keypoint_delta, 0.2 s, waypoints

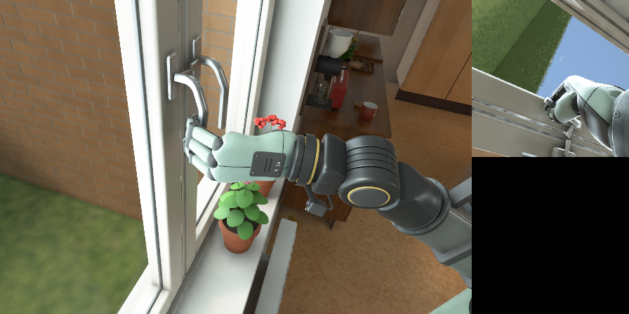R -32 260 367, -68 8 72, -73 -15 -67, 0, tips 15 51 120, 22 55 125, 4 44 123, -12 49 119. Camera 1692, 6 62 78, 100 -10 0

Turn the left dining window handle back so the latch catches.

R507508510501479501501484501t505526484i497477489m502489493r500500500
